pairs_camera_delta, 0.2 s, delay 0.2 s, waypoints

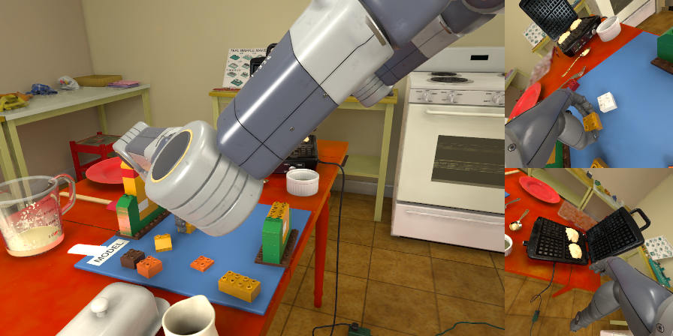R 360 -235 1088, 2 93 36, -78 -21 59, 96, tips 15 -12 123, 21 106 124, 4 106 125, -13 107 122, -28 104 102. L -142 119 790, 3 94 35, -29 34 -89, 26, tips 15 -24 124, 24 -65 125, 6 -66 124, -10 -40 65, -21 -40 58. Base. Camera 414, -2 -93 -35

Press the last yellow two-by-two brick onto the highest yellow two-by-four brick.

R: position x=+0 y=+0 z=+1 rotation rx=-0.1 ry=-0.4 rz=-0.5 thumb thumb_x=+0 thumb_y=+0 thumb_z=+0 | L: position x=+1 y=-14 z=-6 rotation rx=+0.4 ry=-0.6 rz=+0.0 grip=-15 thumb thumb_x=+6 thumb_y=-43 thumb_z=-20 index index_x=-4 index_y=+23 index_z=-9 middle middle_x=-1 middle_y=+19 middle_z=-8 ring ring_x=+0 ring_y=+0 ring_z=-4 little little_x=+1 little_y=+0 little_z=-4 | base forward=+0 left=+0 turn_left=+0.0
